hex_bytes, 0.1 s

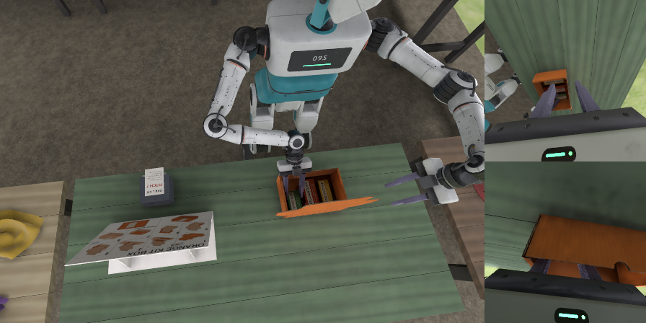R 231 1030 237, 9 76 -64, 99 1 15, 53. L 520 811 191, -34 94 -4, 14 0 -99, 51. Base. Camera 1053, 1 94 35, 100 -1 0

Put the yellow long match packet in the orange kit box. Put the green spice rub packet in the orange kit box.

80080080080080080078C8008008008008008009AC800800800
